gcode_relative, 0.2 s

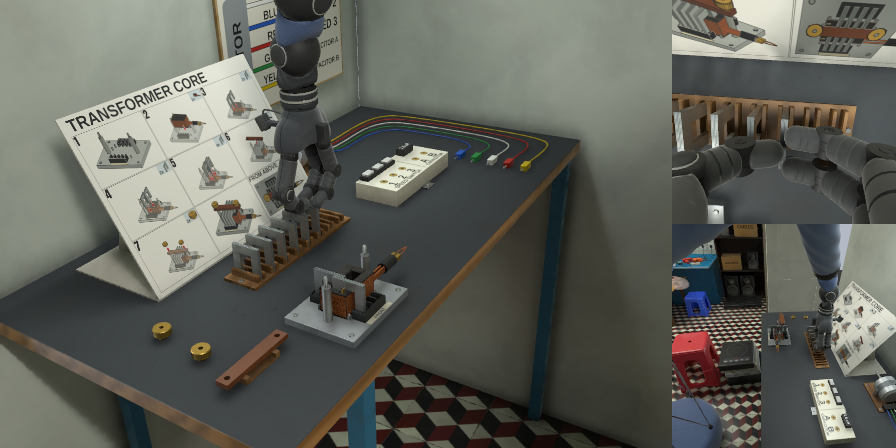R 476 -737 880, 0 0 -100, -84 -55 0, 0, tips 0 -12 159, 15 9 160, -15 9 161. Camera 833 262 1390, -34 -82 -46, -92 40 -5

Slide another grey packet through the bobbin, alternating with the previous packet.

G91 G1 X0.3 Y0.2 Z2.9
M100 (thumb) 0.0 5.7 -3.3
M100 (index) 0.0 -4.6 -2.4
M100 (middle) 0.0 -2.6 -2.4
